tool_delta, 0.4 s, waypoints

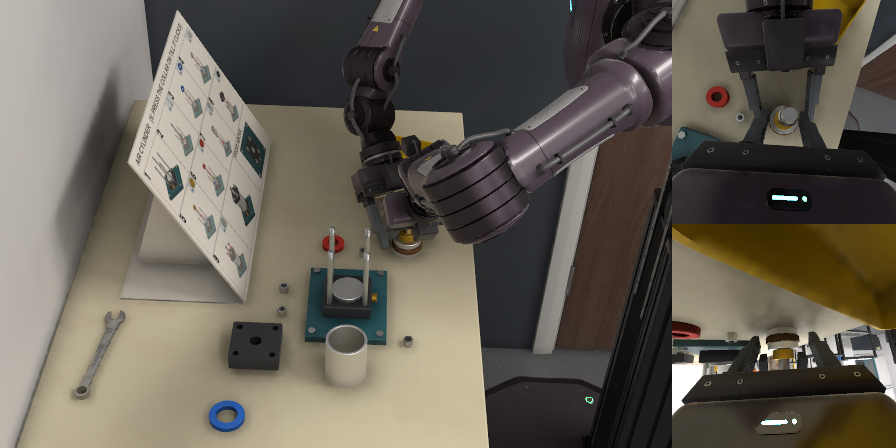R 132 1125 1292, 29 64 -71, 92 0 38, 69. L 134 1099 1280, -12 85 52, 98 0 22, 43. Base. Camera 1995, 1 65 76, 100 -2 0

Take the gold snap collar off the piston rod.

R500500500500500500438 L500500500500500500457 B500500500
